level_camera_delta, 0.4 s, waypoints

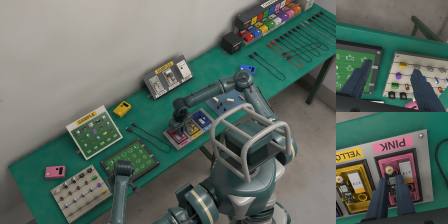R 15 1428 915, 0 100 -1, -80 -1 -60, 12. L -255 1341 592, -24 97 9, -79 -14 -60, 60. Base. Camera 1474, -3 81 59, 100 3 0

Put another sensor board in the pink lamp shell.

R500502500500500500497 L500500500 B500500500
